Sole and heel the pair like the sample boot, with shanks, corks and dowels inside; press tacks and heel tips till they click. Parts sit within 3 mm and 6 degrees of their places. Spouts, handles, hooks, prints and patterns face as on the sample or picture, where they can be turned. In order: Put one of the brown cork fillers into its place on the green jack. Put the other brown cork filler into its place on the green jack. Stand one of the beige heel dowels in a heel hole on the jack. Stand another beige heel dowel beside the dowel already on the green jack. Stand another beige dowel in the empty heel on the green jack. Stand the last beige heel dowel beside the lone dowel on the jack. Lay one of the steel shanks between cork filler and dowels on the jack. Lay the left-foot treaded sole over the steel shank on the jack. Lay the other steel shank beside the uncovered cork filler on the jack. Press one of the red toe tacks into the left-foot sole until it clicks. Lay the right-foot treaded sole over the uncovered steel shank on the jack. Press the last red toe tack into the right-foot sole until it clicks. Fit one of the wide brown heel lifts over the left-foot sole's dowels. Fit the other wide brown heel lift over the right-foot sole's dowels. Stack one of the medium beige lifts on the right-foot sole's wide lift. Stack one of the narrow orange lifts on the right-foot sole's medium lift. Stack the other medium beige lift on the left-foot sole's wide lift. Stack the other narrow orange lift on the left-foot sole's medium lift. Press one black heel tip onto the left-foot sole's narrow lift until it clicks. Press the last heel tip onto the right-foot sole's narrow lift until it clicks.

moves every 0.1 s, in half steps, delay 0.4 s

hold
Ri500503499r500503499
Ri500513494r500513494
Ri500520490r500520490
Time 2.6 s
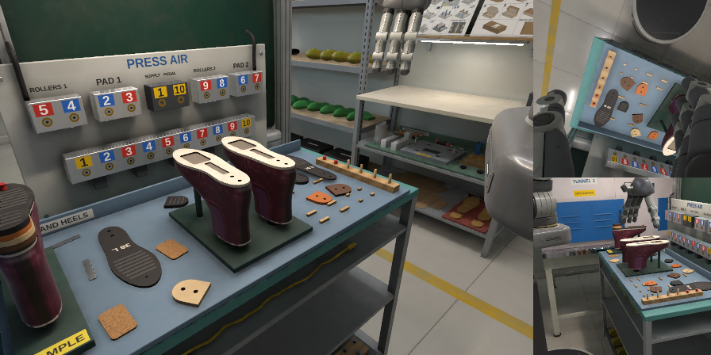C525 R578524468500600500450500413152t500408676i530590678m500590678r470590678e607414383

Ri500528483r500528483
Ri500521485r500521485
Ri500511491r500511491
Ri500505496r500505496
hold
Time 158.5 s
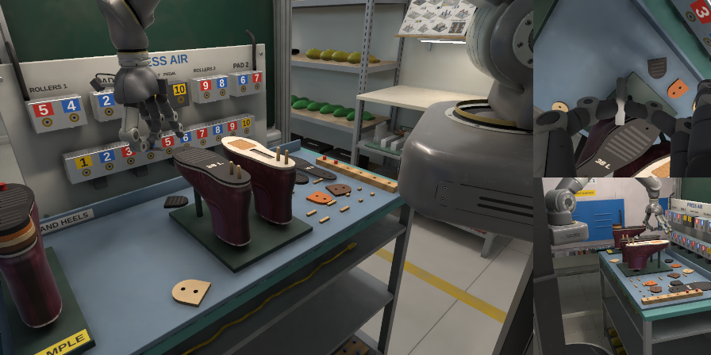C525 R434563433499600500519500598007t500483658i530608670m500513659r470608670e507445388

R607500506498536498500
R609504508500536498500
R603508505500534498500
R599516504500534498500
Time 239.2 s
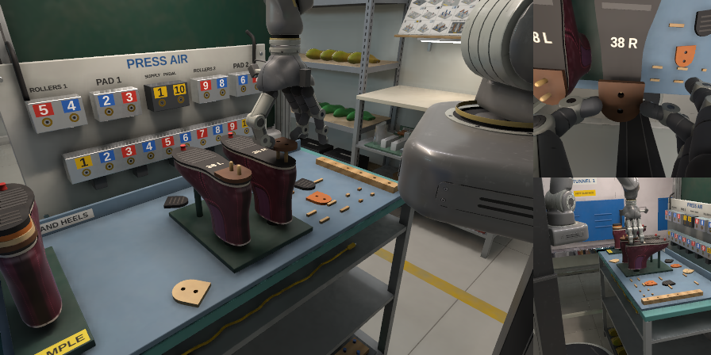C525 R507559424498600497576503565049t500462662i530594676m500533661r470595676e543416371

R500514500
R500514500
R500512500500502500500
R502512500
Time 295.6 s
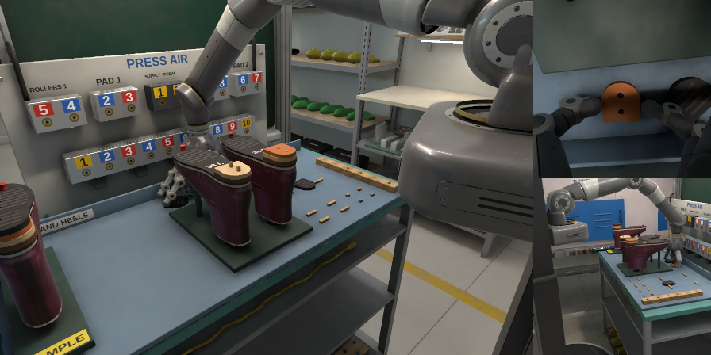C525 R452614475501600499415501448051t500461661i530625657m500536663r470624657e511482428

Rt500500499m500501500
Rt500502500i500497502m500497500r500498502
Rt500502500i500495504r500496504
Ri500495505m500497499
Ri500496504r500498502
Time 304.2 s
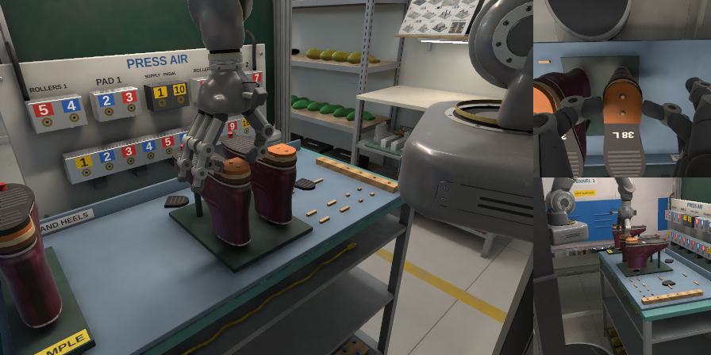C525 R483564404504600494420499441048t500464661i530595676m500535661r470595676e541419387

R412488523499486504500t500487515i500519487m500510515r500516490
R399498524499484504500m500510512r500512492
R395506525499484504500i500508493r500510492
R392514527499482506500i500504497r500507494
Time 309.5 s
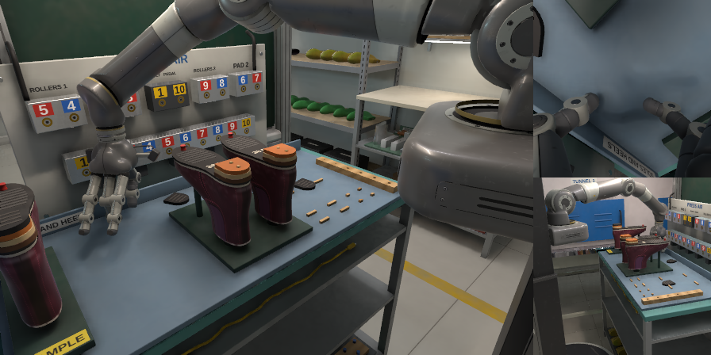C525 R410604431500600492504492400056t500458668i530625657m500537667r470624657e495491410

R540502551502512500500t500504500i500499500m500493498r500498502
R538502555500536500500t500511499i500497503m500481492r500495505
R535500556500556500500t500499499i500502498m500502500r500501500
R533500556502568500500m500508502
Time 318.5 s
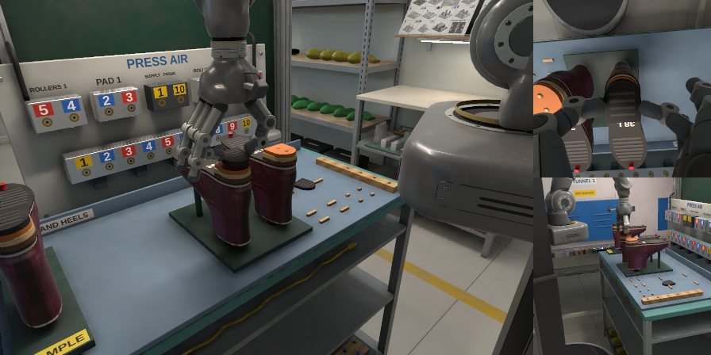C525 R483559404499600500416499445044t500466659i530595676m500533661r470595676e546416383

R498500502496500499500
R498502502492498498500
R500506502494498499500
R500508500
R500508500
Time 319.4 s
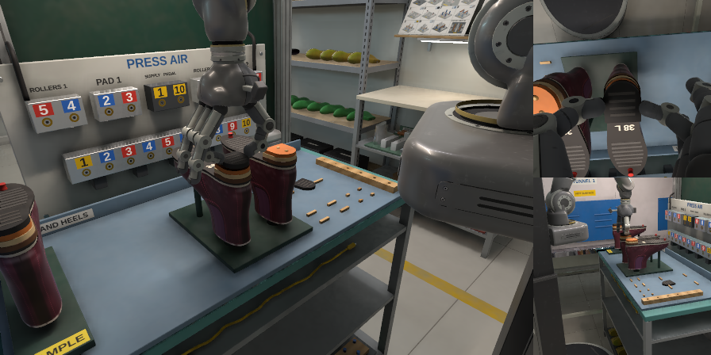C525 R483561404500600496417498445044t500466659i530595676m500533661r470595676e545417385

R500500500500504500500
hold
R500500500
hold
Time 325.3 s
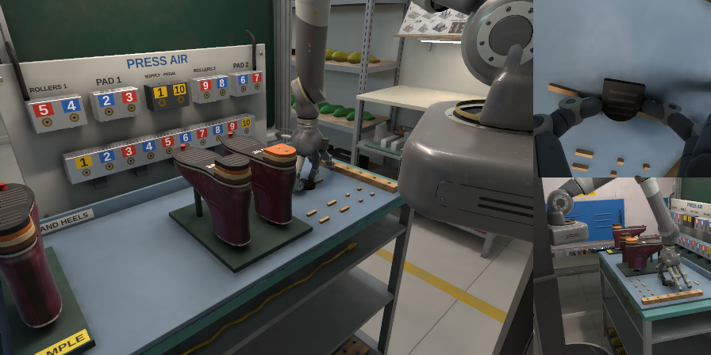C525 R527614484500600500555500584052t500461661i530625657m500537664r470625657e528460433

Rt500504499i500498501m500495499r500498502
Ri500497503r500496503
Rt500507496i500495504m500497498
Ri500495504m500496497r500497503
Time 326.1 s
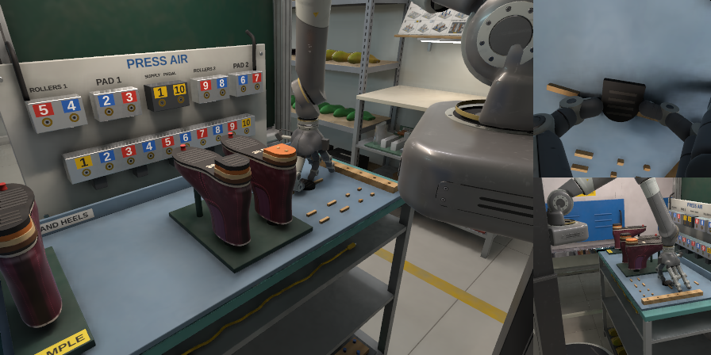C525 R527614484500600500555500584046t500463659i530620661m500532661r470621660e528460433

R500500500
R500498500
hold
Rm500494498r500499501
hold
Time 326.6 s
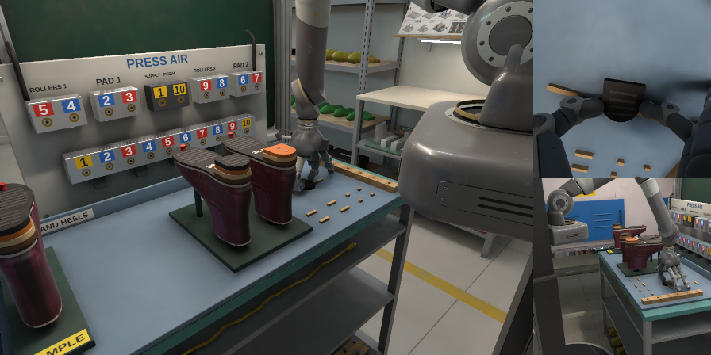C525 R527614484500600500555500584045t500464658i530619662m500533660r470617663e528460433

Rt500505499i500499500m500493498r500497502
Ri500499501m500492497r500497502
hold
Rt500506498i500501499m500490496r500498502
hold
R500498500t500507498i500499500m500489496r500497502
R500496500t500508497i500497502m500488495
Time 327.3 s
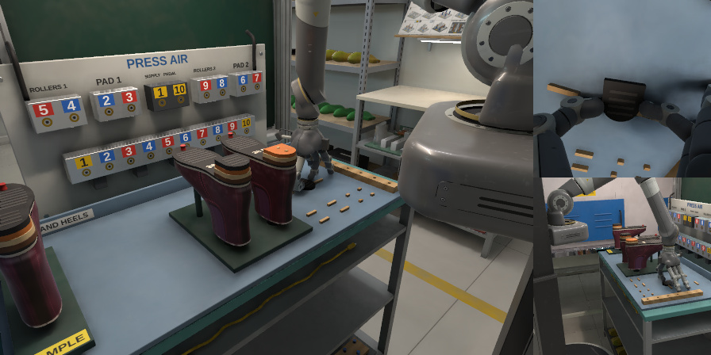C525 R527614484500600500555500584045t500464658i530616664m500533660r470614665e528460433

R500492500i500495504m500487495r500497501
R500484500t500509497i500493505m500486495r500497502
R498476498
R498466491500502500500t500510496i500498501m500485494r500497502
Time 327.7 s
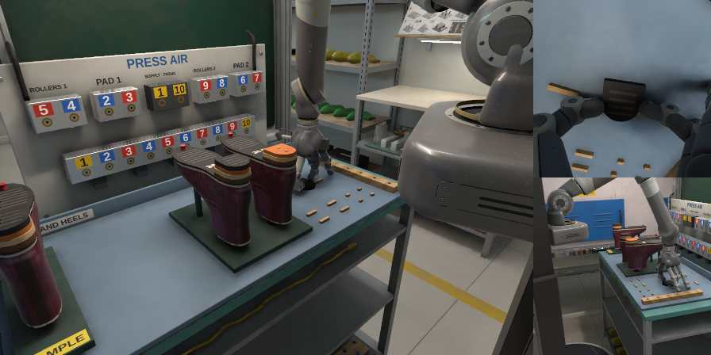C525 R527614484500600500555500584045t500464659i530616664m500532660r470612667e528460433

R495458487i500498501m500484494r500497502
R489444475498504500500t500511496i500497502m500484493r500497502
R485432464498508500500
R483422454500510500500t500512495i500496502m500482492r500497502
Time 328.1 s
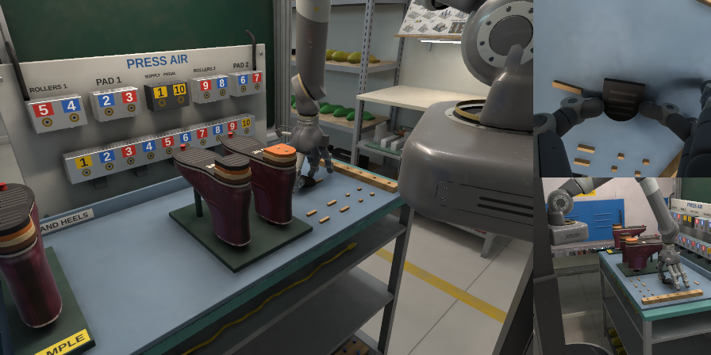C525 R526610484500600500555500584044t500464659i530610669m500532660r470609669e528457431

R481416445500510500500
R479414443498510500500t500513495i500497501m500481492r500497501
R478414440498510500500i500496502m500480491r500498501
R476416438498510498500t500514494i500496502r500497501
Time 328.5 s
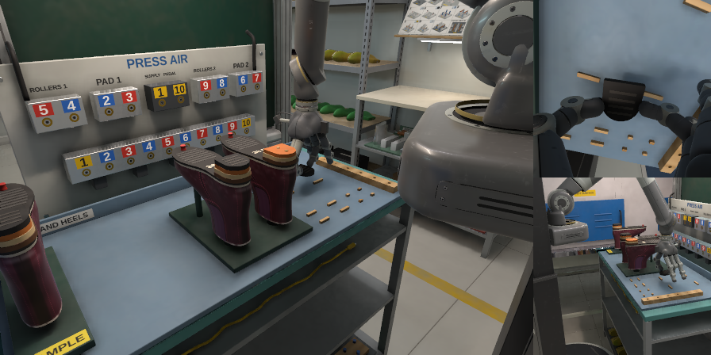C525 R524598479500600500558500581044t500465659i530607670m500532660r470605671e528447422

R476418436498510498500i500496502m500478490r500497501
R477422432498508500500
R478428428498506500500t500515493i500497502m500477489r500497501
R476440419
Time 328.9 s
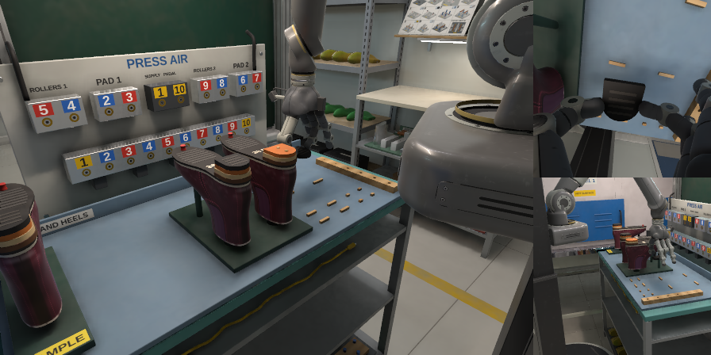C525 R520579466499600501564500577044t500465659i530603672m500532660r470602673e530433405

R473454411t500516493i500497502m500476489r500497502
R472472408498498498500
R473486413
R479504432498498500500
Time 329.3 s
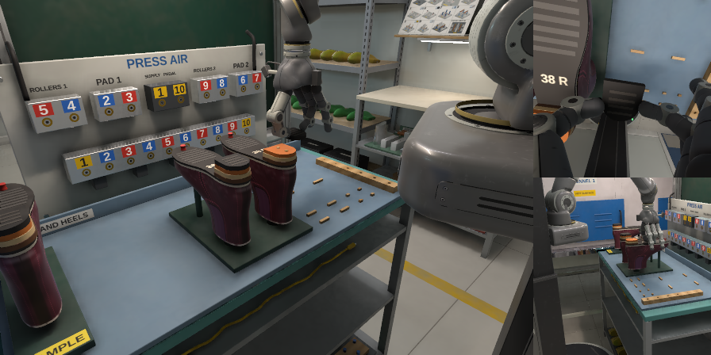C525 R515562451499600501569500572044t500465659i530599674m500532660r470598674e537421386

R485516454
R493522476498498500500
R496522491
hold
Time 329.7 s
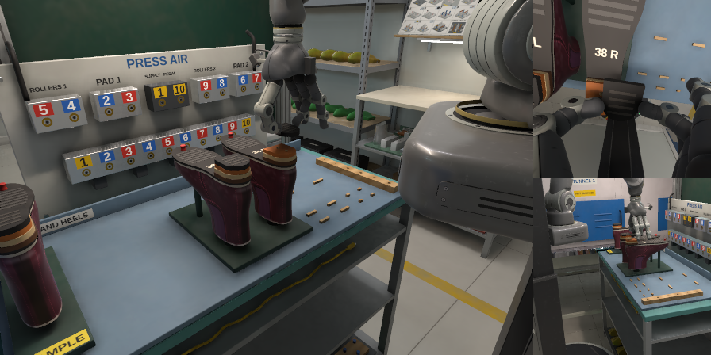C525 R509555431500600501569500572044t500465659i530596676m500532660r470596676e547414373

R500502500
R502500500
hold
hold
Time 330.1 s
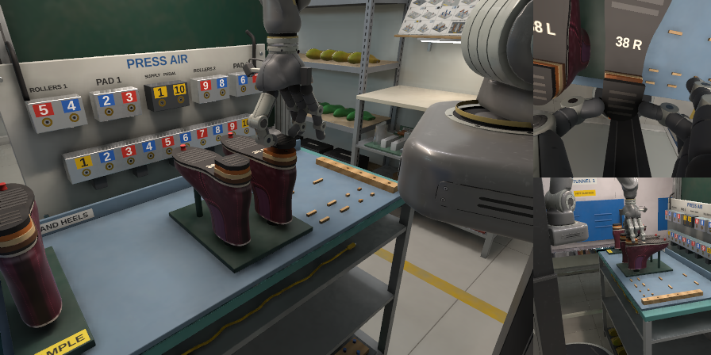C525 R507559424500600500568500573044t500465659i530596676m500532660r470595676e545415372

R500502500496500499500
R502502500492500500500
R500504502
R500508502
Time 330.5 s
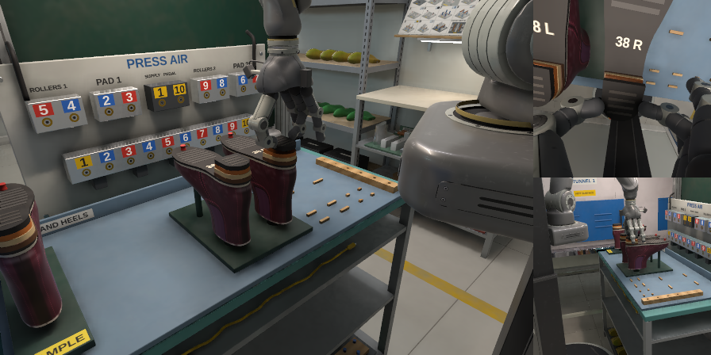C525 R507559424500600500568500573044t500465659i530596676m500532660r470595676e545415372

R500508500
R500508500
R502508500
R500500500
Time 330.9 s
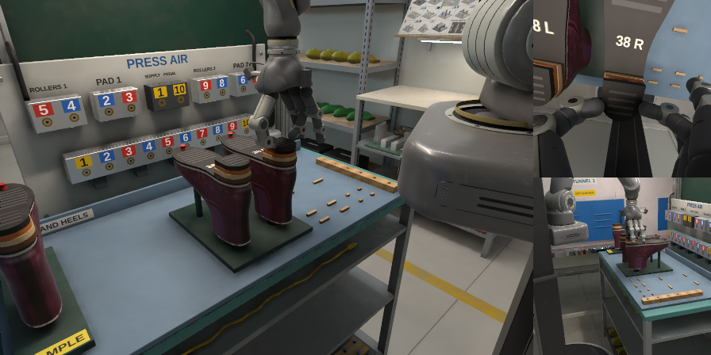C525 R507560424500600496568503573044t500464659i530596676m500532660r470595676e543416374

hold
hold
hold
hold
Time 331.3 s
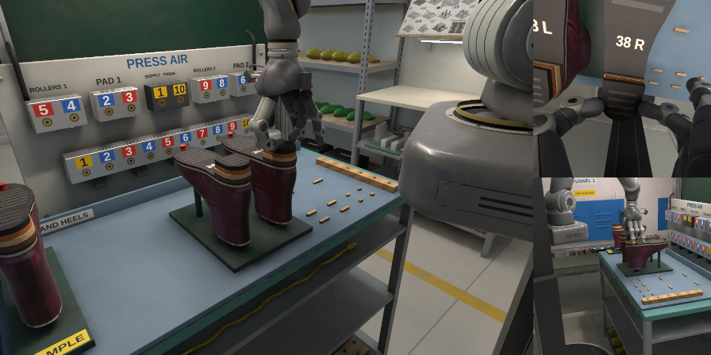C525 R507561424500600496568503573044t500464659i530596676m500532660r470595676e542416374

hold
R502504500
R502508502t500521490i500499500m500469484
R502510500t500523489m500468482r500499500
R500514500
R500518500
R502520500
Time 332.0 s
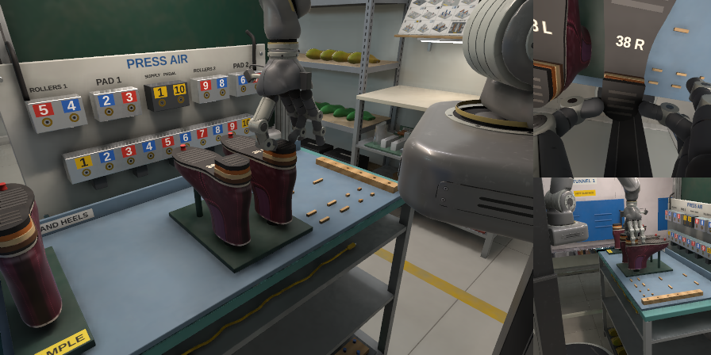C525 R507561424500600496568503573045t500464659i530596676m500532660r470595676e542416374

R502522500
R502524502
hold
hold
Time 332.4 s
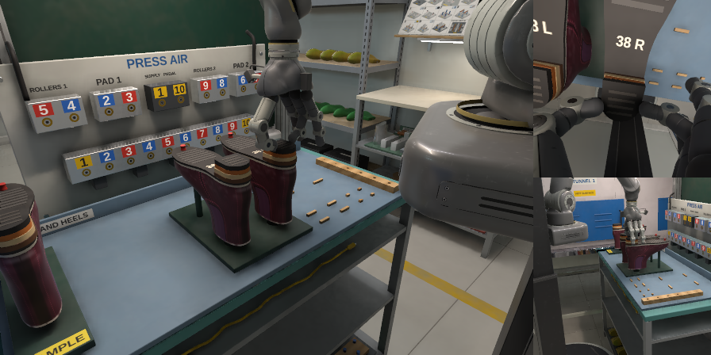C525 R507561424499600496568503573045t500464659i530595676m500532659r470594676e542416375

R500512502t500519493m500475490
R502502502t500507498m500490498
R502500500t500499501m500500501
R500500500t500498502m500502501
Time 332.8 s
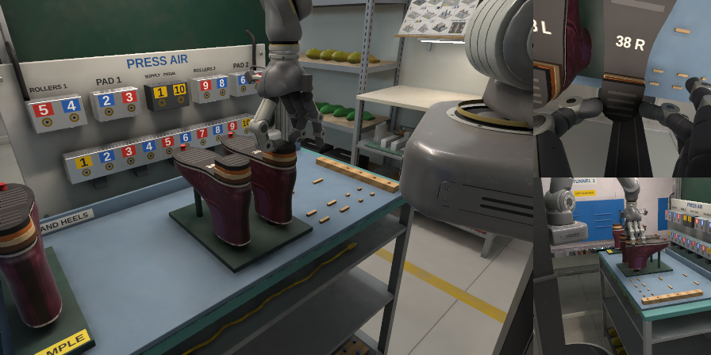C525 R507562424499600496568504573046t500463658i530595676m500532658r470594676e542416375

R500488500t500497504m500503502
R498472500t500500501m500500499
R485456495502500498500t500499503i500510495m500505507r500510495
R472446488504500499500t500498505i500519490m500507509r500517491
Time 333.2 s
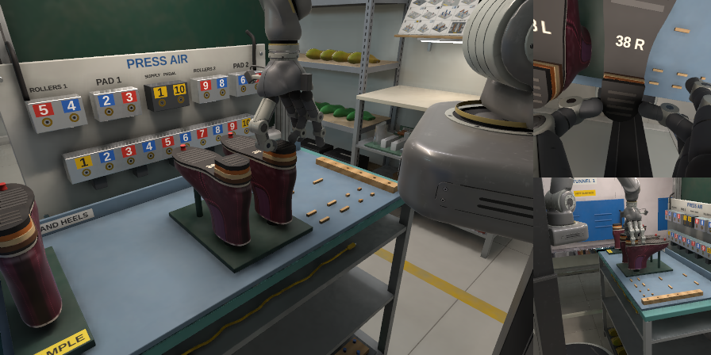C525 R507562424499600496568503573045t500463659i530595676m500531659r470594676e542416375

R461442482t500498504i500522486r500517491
R457444481504500501500r500516489
R468458487r500514489
R481474492i500506495r500511491
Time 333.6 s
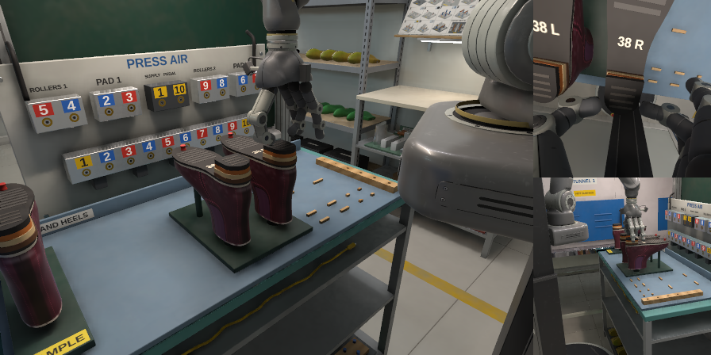C525 R506556424500600497568502573050t500461661i530597675m500534661r470596675e546414372

R491490496500500500500
R496498499t500499500
Ri500506495r500502499
hold
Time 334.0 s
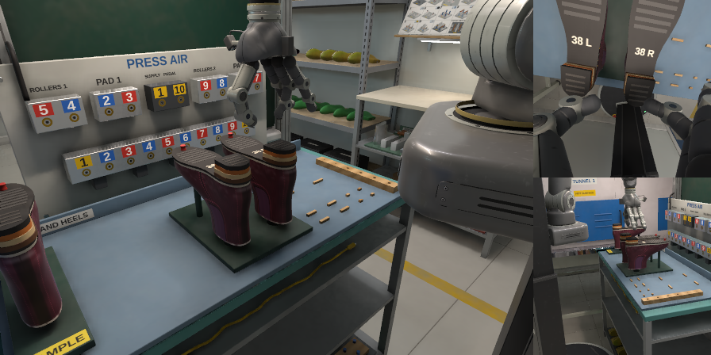C525 R498544420500600500568500573058t500459666i530614666m500540669r470617663e554412369

hold
Ri500505496
Ri500505496
Ri500505496
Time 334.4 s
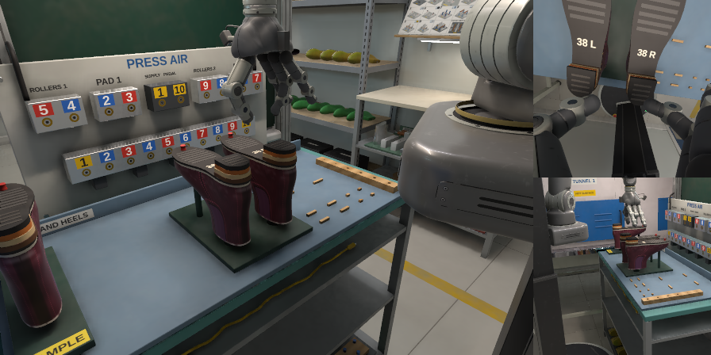C525 R496543420500600500568500573059t500458666i530617664m500540669r470624657e554412368

Ri500503497
hold
hold
Ri500501499
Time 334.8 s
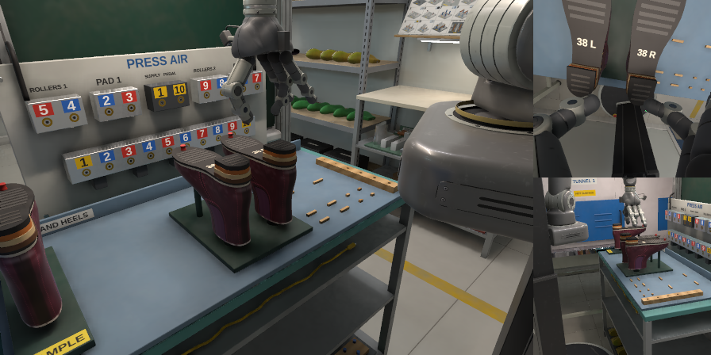C525 R496543420500600500568500573059t500458667i530621660m500540669r470625657e554412368

hold
hold
hold
hold
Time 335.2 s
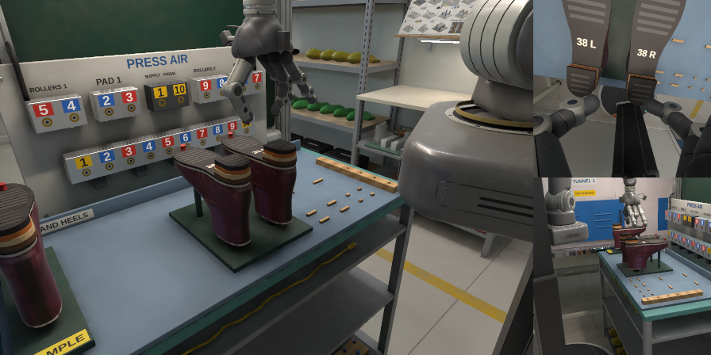C525 R496543420500600500568500573059t500458667i530624657m500540669r470625657e554412368

hold
hold
hold
hold
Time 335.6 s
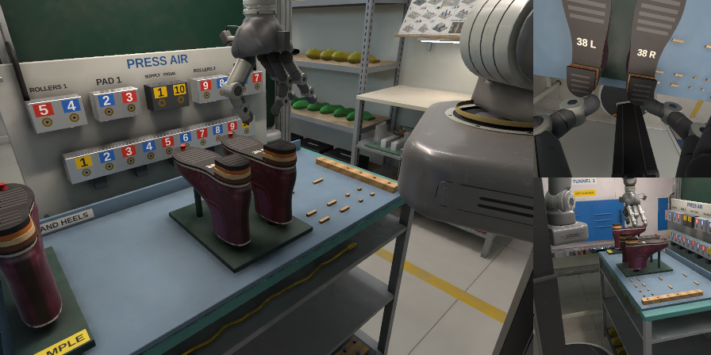C525 R496543420500600500568500573059t500458667i530624657m500540669r470625657e554412368

done
